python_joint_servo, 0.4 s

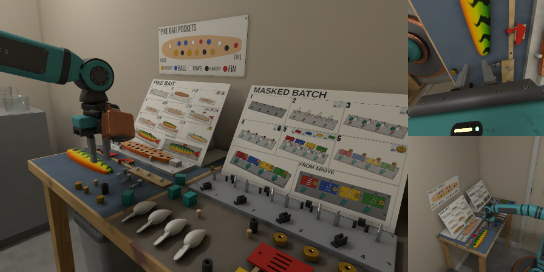R joints 51 -5 109 0 76 85, 401 -422 62, 1 0 -100, 69 -73 0, 27. Base. Camera -267 -637 300, 96 -11 -26, -11 -99 3
arm.servo_j([0.895, -0.083, 1.898, 0.007, 1.319, 1.490])
arm.gripper.move(0.027)
base.move(0.000, 0.000, 0.000)

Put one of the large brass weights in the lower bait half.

arm.servo_j([0.960, -0.192, 2.029, 0.002, 1.304, 1.426])
